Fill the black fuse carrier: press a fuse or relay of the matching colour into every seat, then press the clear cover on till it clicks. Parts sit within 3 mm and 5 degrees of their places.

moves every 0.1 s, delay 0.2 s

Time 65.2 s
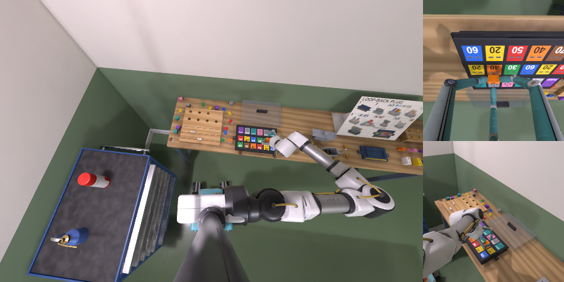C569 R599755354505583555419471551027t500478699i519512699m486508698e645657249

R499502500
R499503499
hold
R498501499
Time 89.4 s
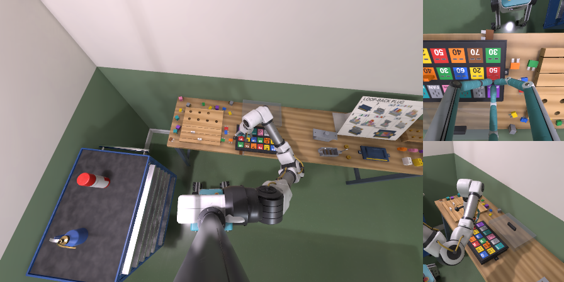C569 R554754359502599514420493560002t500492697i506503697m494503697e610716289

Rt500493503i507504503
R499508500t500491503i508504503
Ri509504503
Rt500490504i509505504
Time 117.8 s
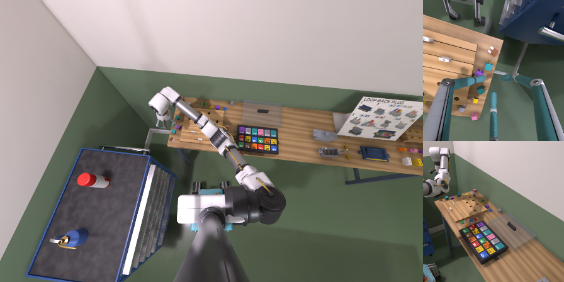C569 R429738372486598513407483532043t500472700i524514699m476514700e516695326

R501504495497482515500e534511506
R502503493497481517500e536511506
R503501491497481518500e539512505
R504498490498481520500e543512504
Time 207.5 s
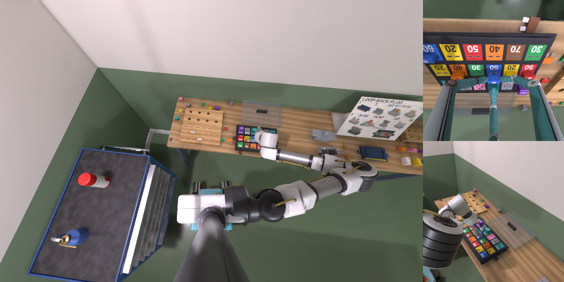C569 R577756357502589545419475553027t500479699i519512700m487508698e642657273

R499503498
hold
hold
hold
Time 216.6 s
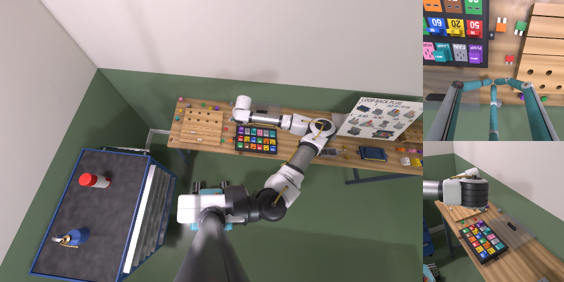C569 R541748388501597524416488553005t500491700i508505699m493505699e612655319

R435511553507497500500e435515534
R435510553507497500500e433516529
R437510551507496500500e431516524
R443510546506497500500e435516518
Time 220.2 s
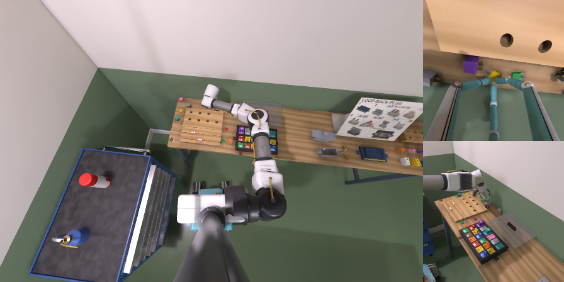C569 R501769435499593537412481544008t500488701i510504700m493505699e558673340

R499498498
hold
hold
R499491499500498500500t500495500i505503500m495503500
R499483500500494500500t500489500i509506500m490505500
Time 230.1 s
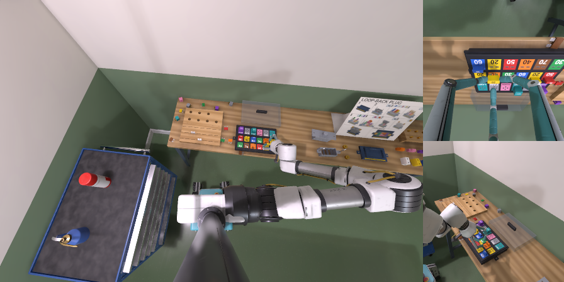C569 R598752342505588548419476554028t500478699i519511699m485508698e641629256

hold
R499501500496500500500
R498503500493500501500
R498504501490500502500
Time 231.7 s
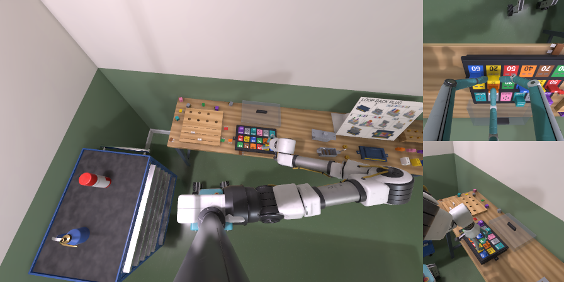C569 R597758342503593536419481556028t500478699i519511699m485508698e642633262

hold
hold
hold
Rt500507498i491492497m505497498
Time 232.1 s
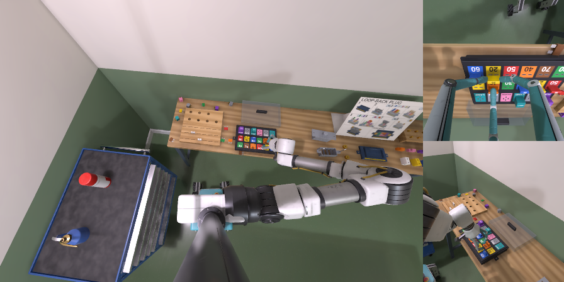C569 R597758342503593536419481556028t500478699i519511699m485508698e642634262

Rt500512497i486489495m511494496
Rt500513496i485488494m511494496
R499501500t500512497
R499503500i486486494m502499499
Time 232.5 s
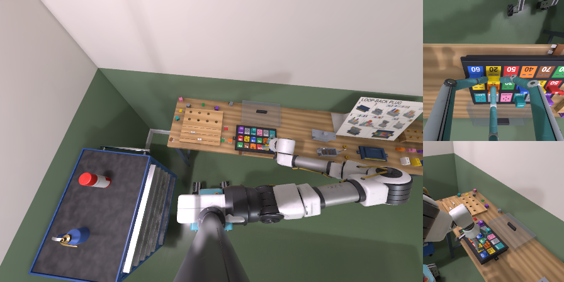C569 R597758342503593536419481556019t500480698i517513699m494503695e642634262

R499504500
R498506499
R498506499i488485494
R498506499
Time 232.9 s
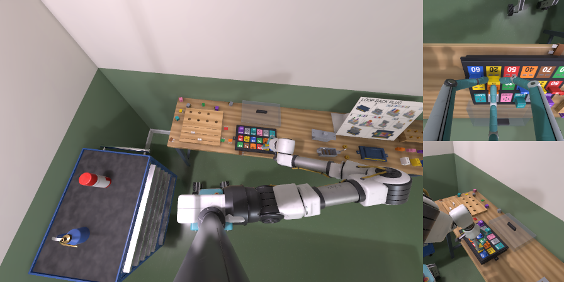C569 R598759342503593536419481556018t500480698i516513699m495503694e642635262

hold
hold
Ri489484495
hold
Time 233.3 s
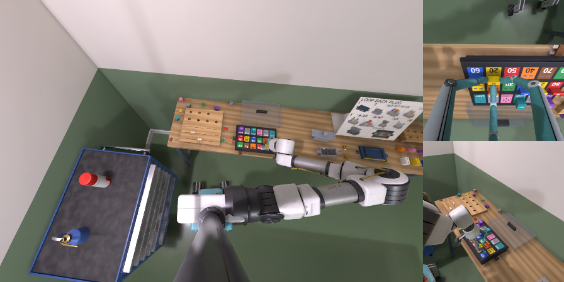C569 R598760343503593537419481556018t500480698i516513698m495503694e642636262

hold
R499502499t500506499i494492498m501500500
R499501499t500501500i499500500m500500501
Rt500499500i501500500m499501500
R498500499t500498500i501500500m498501500
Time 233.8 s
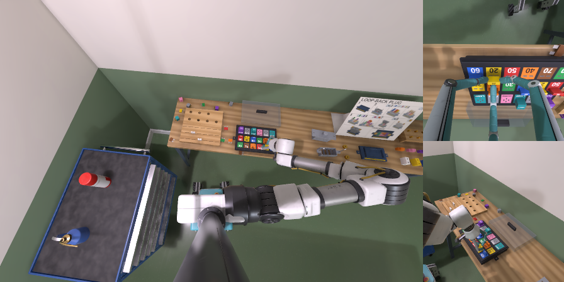C569 R598760342503593536419481556020t500480699i517513698m494503695e642636262

R498499499i501500500
R498497499
hold
hold
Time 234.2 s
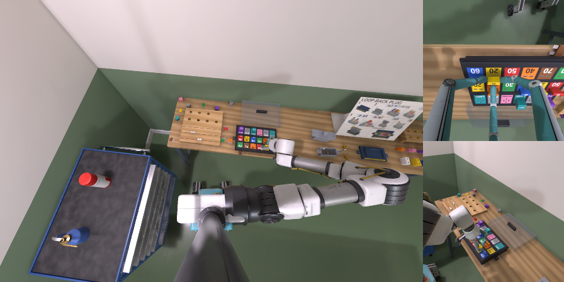C569 R597760342503593536419481556023t500477699i518514699m493504695e642636261

R499496500
R499492500498500500500
R500488500495500500500
R499486501492500500500
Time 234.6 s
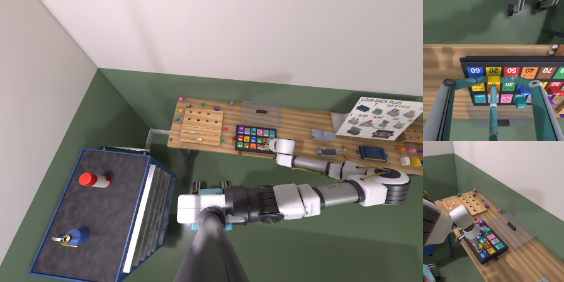C569 R597759342503593536419481556024t500477699i518514699m493504695e642636261

R499487501489501500500t500501500
R498489502487501501500t500502500
R498493502486501501500t500500501i500498500m492505502
R497496502487500501500i501498501m490506504
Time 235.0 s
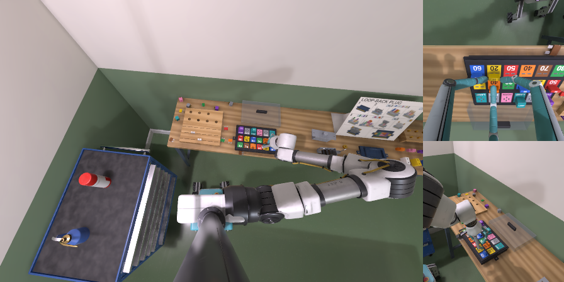C569 R598756342503596528420486558023t500478699i519514699m493504695e639628266

R497498501491500501500t500498501m490506504
Ri501499501m494503502
R499499499498500500500t500499500m497502501
Ri501500500
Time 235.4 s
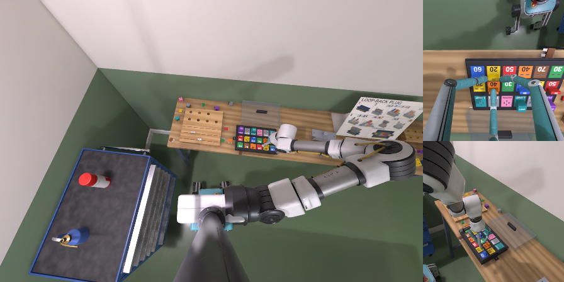C569 R598755341502599515420493560032t500477700i520512699m482510699e632617278

hold
R499499499m499501500
Rt500506500i494497500m504498500
R499500498t500511500i491494500m506496500
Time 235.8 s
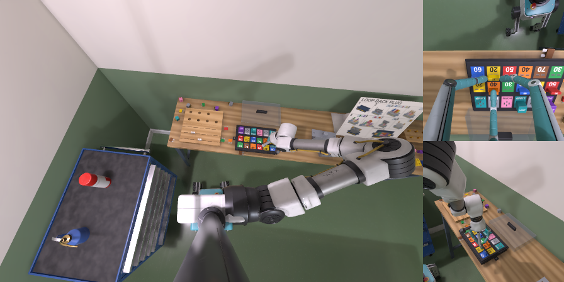C569 R598755341502599514420493560034t500476700i521512700m480512699e631615279

Rt500505500i496497500m504497500
R499501499t500504500i496497500m504497500
R499501499t500503499i496498499m503498499
Rt500512496i486492495m513493495
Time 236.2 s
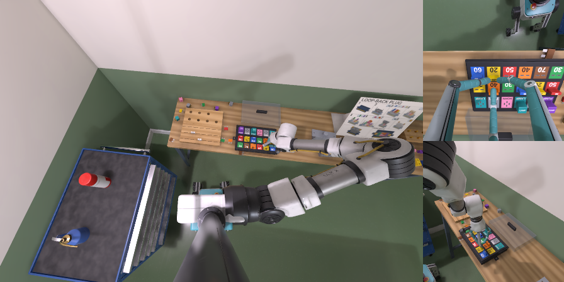C569 R598755341502599514420493560019t500485700i514508700m485508699e631616279

R499502499t500502499i498499499m502499499
R499505499t500497502i503502502m498501502
R499510499t500494502
R499512498i503502501
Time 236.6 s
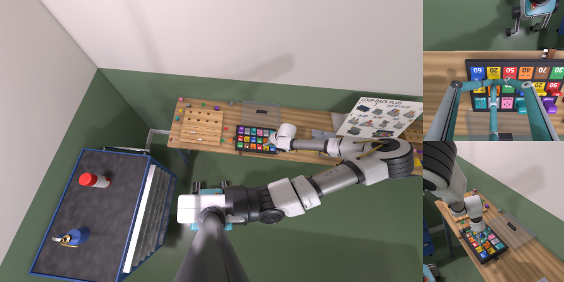C569 R598756341502599514420493560005t500491698i507504697m492505697e631616280

R499514498
Rt500498502i504503502
R500509499i506504503
Rt500499501i500499501m505497498
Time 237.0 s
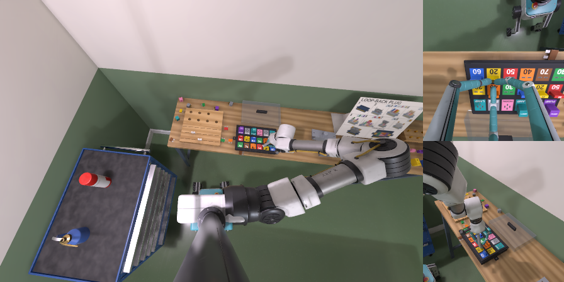C569 R598758342502599514420494559010t500489698i507505697m488507700e632619281

Rt500504499i494495498m511494496
Rt500506498i491493497m512493495
R499506499t500504499i494495498m507496497
R498495499t500497501i501500500m500501499
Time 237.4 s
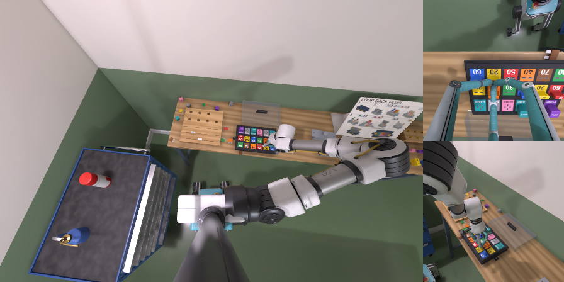C568 R599759342503599514420494560000t500492696i504503696m495502697e633619282

R498482499t500487503i512507503m489508502e495483493
R498464499t500480503i519511503m482512502e487465488
R498448499i517510502m484510502e480451484
R498446498501500499500m491505501e478451483
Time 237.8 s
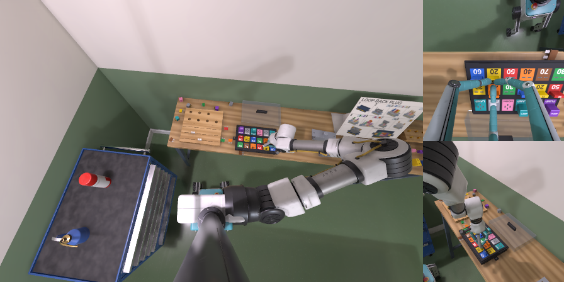C569 R598756341502599513420493560015t500484698i511506698m489506698e632618280

R498454498e481459485
R498471499t500499500e488476490
R499485499e494489495
Re498498499
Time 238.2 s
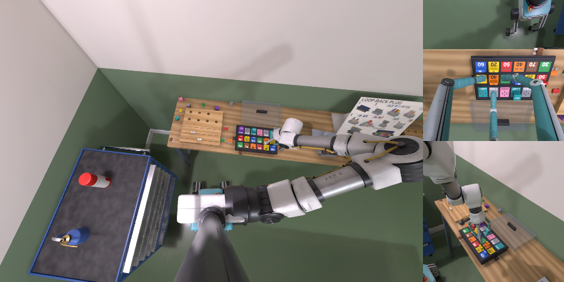C569 R598740341502599515420493560043t500473699i524514699m476514699e625602275

hold
hold
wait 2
R500499498
R503498497500501500500e505504494
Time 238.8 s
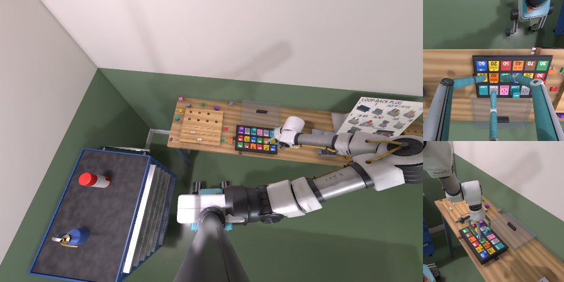C569 R598738341502599514420493560043t500472699i524514699m476514699e624599274

R506496495500502500500e508506489
R509495493500504499500e511508484
R511494492500505499500e513510479
R513495490500506500500e515513476
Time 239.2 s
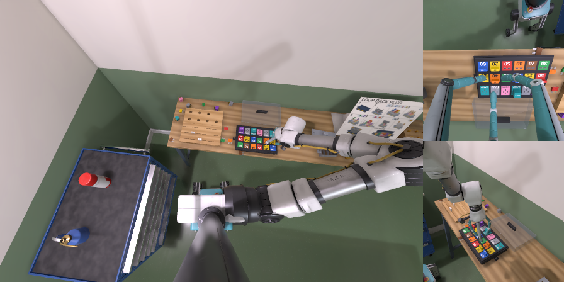C569 R599738340503599514421493561043t500472699i524514699m476514699e625600272

R514495489500507500500e517517472
R513496487500508501500e519520469
R511498485500508501500e520525468
R508500485499508502500e521530468
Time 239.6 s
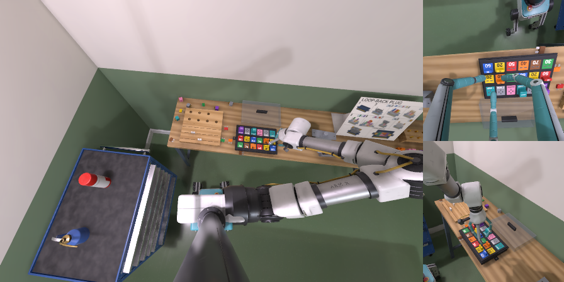C569 R604736338504599514425493566043t500472699i524514699m476514699e629603265

R504501485499507502500e521535469
R499503485498506503500e521540472
R494505486498504504500e520544475
R488507488497503504500e518547480
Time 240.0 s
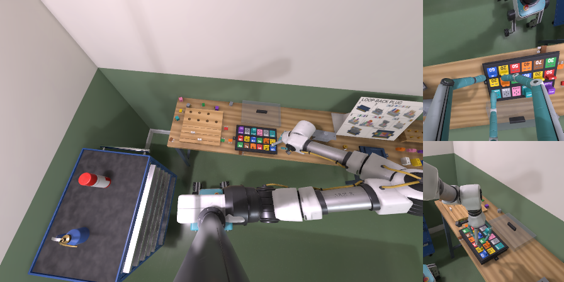C569 R607736333502599513431492572043t500472699i524514699m476514699e635612255

R482508490497501504500e516550486
R477507493496500504500e513551492
R472505496496498504500e511550498
R469504498496496504500e508549505
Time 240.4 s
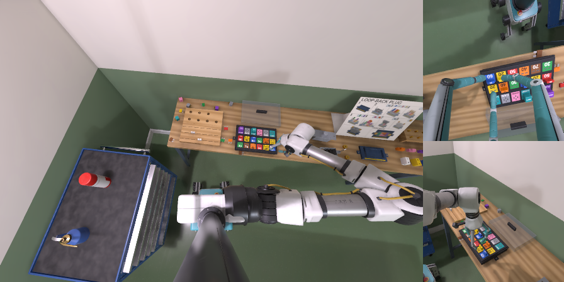C569 R602740329497599510434491575043t500472699i524514699m476514699e642631247

R467502501496493503500e506546511
R465501503497492503500e504542516
R465498504497491501500
R466495505497490500500
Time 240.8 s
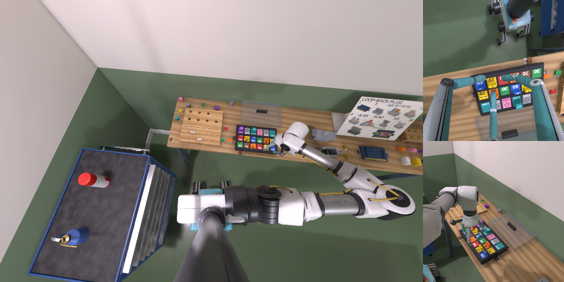C569 R593739329493600506431491572043t500472699i524514699m476514699e644642248

R468493506498489499500e498527527
R471492506498489498500e496521528
R474490507499489497500e495514527
R476491506499490497500e495511527
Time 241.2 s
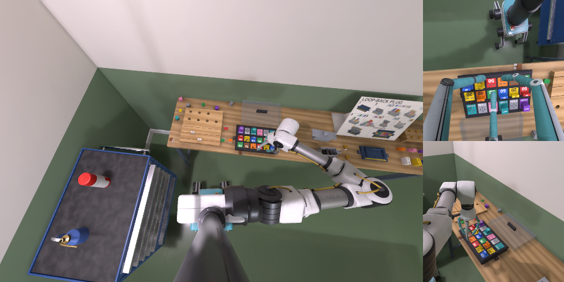C569 R582739330492600502423493564043t500472699i524514699m476514699e644656256

R480490506500490496500e495508525
R483489505500491496500e496505522
R486489504500492496500e496503518
R489490503500494497500e496501514
